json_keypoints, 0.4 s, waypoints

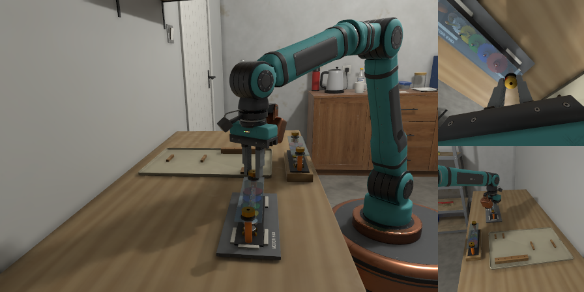R 711 359 887, 0 0 -100, 66 -75 0, 24. Camera 871 1058 1160, -10 -96 -27, -99 12 -5
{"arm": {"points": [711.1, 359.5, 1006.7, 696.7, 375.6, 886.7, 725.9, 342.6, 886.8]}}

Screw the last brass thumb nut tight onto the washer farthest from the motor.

{"arm": {"points": [711.3, 359.8, 1005.1, 683.7, 369.2, 885.0, 739.3, 349.5, 885.2]}}
